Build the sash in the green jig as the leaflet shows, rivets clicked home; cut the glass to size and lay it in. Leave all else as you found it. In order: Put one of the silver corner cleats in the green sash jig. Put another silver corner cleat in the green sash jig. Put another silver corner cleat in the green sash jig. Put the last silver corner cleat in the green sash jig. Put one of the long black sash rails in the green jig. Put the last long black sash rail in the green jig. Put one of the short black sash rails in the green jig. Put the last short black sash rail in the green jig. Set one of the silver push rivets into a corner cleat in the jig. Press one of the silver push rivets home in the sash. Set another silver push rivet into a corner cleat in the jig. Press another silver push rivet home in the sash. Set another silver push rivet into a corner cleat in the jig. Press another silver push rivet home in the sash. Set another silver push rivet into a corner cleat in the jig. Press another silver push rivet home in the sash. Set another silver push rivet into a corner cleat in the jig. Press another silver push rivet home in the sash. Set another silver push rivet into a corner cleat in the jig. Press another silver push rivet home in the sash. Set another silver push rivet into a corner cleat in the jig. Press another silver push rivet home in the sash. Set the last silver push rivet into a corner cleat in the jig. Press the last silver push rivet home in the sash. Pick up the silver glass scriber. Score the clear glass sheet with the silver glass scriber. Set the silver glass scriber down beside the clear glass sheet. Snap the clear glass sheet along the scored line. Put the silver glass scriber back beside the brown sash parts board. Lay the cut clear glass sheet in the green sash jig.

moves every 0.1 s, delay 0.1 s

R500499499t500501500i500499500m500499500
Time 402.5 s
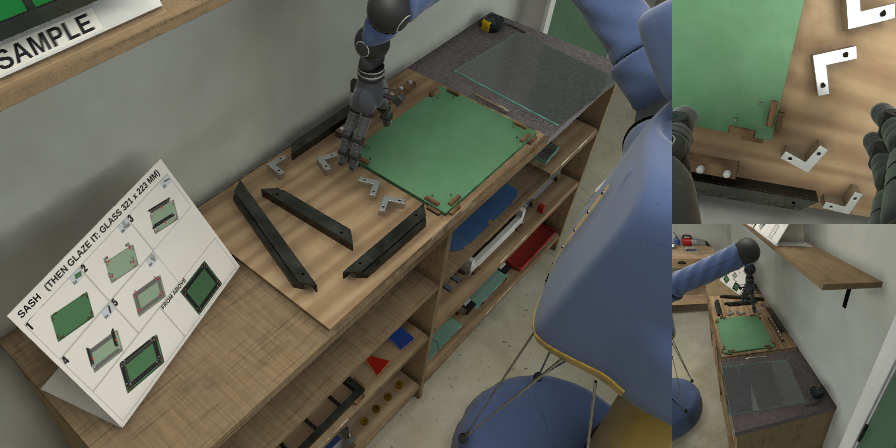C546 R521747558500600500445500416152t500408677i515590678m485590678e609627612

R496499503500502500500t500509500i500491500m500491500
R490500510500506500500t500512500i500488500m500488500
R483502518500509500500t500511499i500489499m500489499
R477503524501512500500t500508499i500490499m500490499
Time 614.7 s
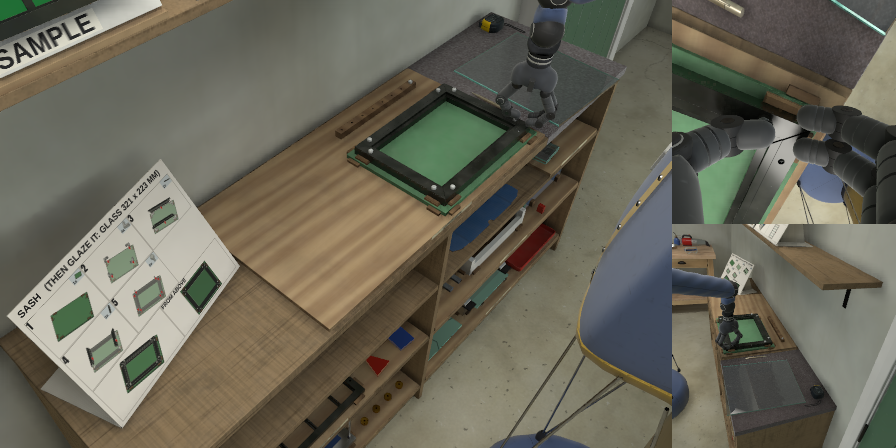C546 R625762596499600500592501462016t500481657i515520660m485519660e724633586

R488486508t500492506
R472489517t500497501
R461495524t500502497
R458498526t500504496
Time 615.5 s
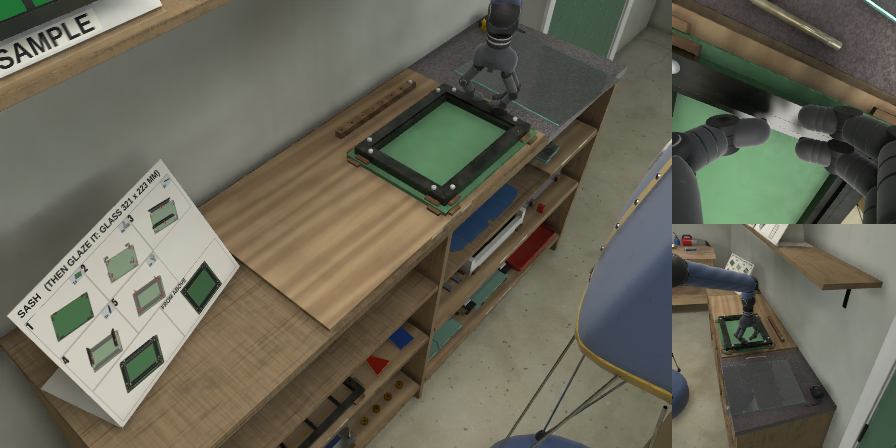C546 R601759613500600499592499461021t500477659i515521660m485521660e698631595

R459500527
R458499527
R458499527
R459500527
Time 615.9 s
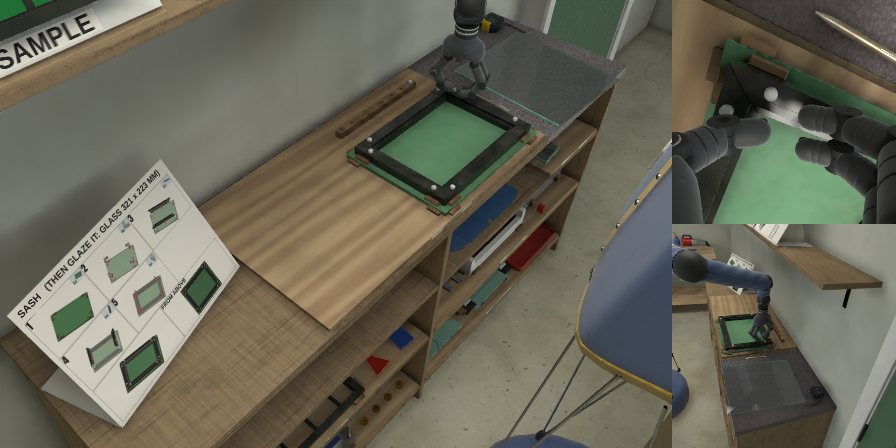C546 R582759626500600499592499461021t500478659i515521660m485521660e678632598

R459499527
R460499526
R463501523
R469504520e445480494
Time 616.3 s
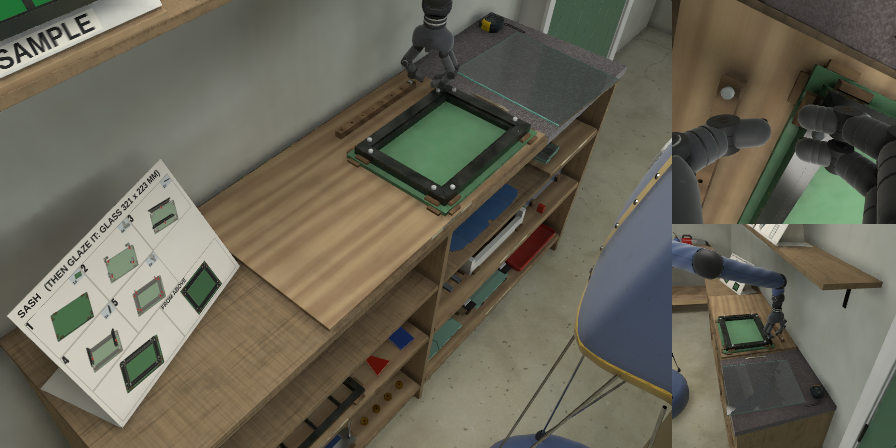C546 R564760639500600499592499461021t500478659i515521660m485521660e657634599

R480507514e457482495
R490507508
R499511501
R504511499
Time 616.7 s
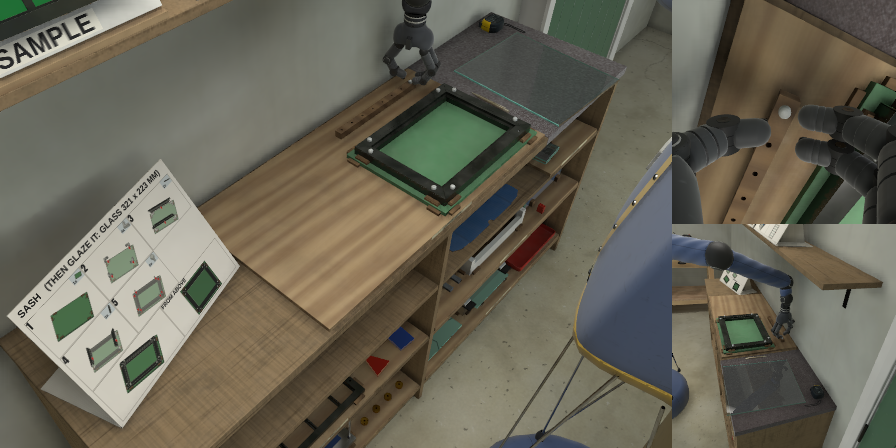C546 R554764645500600499592499461021t500478659i515521660m485521660e640631597

R502505499
R500501498
hold
hold
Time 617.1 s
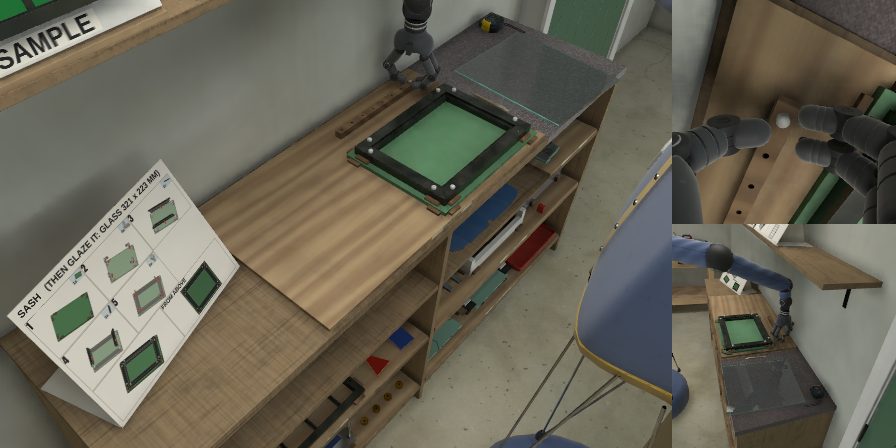C546 R555767646500600500592500461021t500478658i515521660m485521660e640632597

hold
Rt500504500m500495500
hold
hold
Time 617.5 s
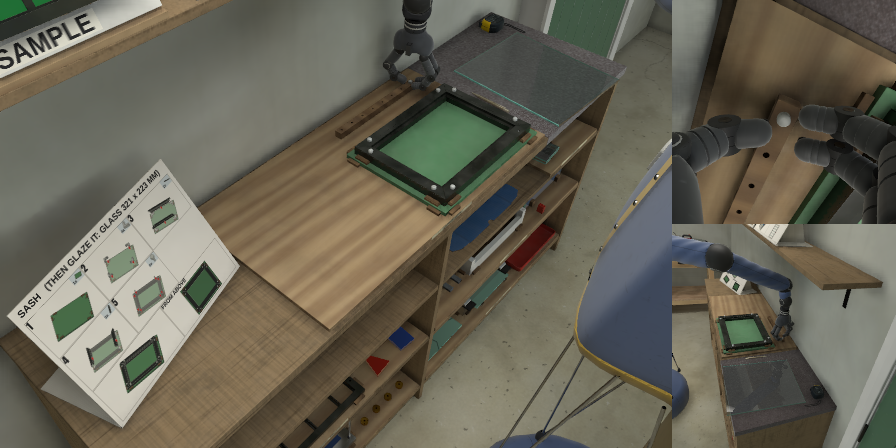C546 R554767645500600500592500461016t500481658i515521660m485518660e640632597

Rt500503501m500495501
hold
Rt500503500m500495500
Rt500504500m500494499
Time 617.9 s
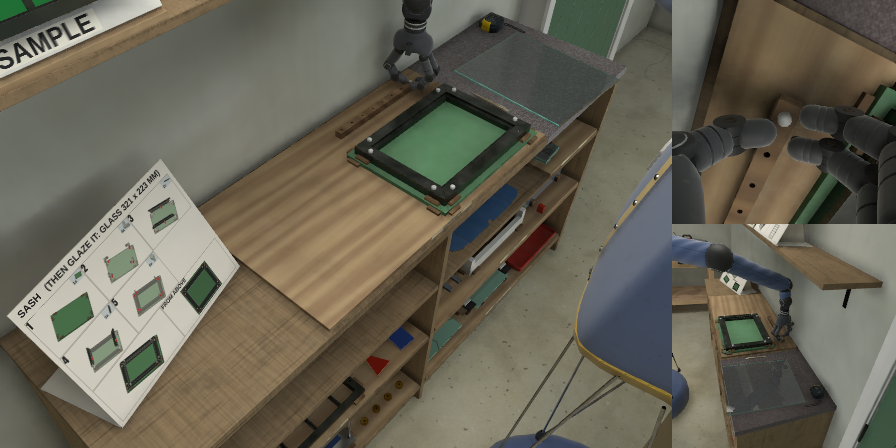C546 R554767646500600500592500461012t500483659i515522661m485513661e640632597

Rm500494499
Rt500504500m500499499
Rt500503500
Rt500499500m500499499
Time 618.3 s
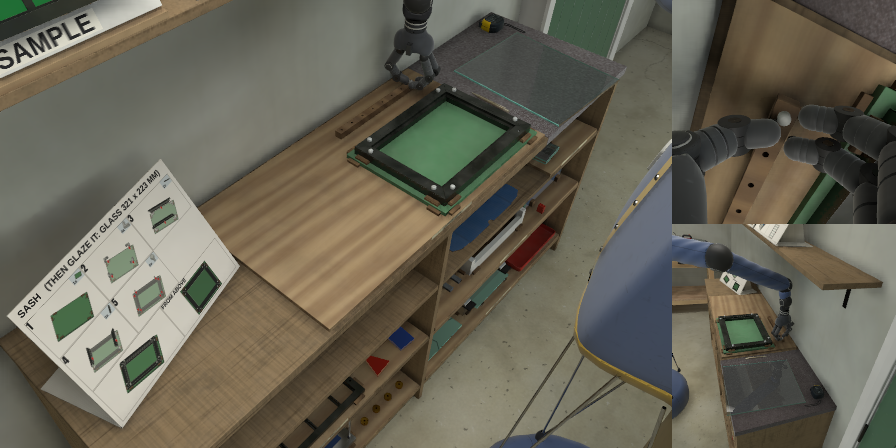C546 R554767645500600500592500461008t500486659i515521660m485511661e641632597

Ri500498499m500497499
Rt500499500
R501498499
R500497499
R500496499
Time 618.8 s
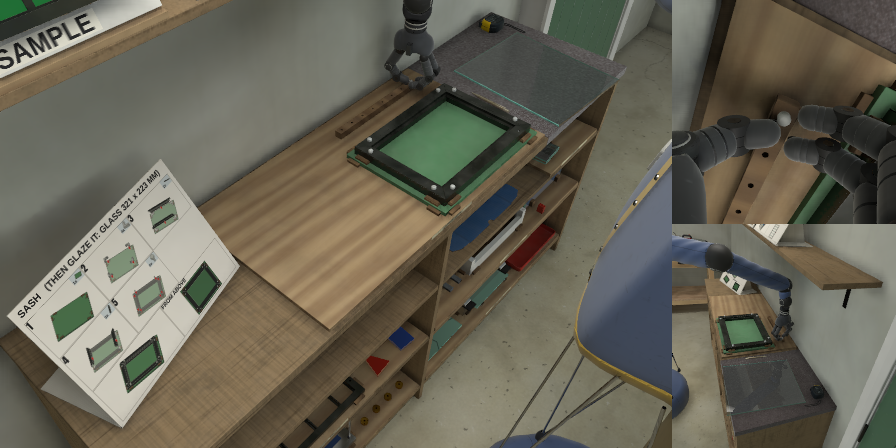C546 R555767645500600500592500461008t500485658i515520660m485511660e641632597

R500492499
R500485499
R503478496
R509471491500502500500
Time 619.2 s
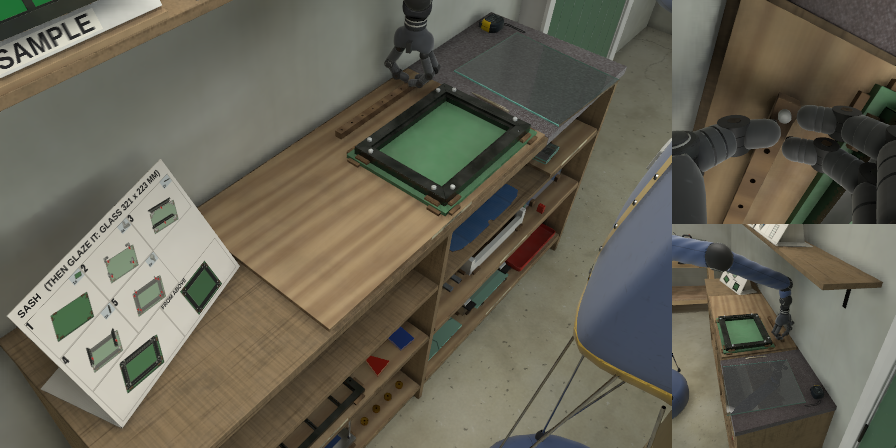C546 R554763646500600500592500461006t500485658i515519660m485509660e643629598

R519475481500506500500t500504500i500496500m500497500
R530487470500510500500
R538496463500512499500t500504500i500496500e543501503
R540498462499512499500t500504500i500496500e541500501
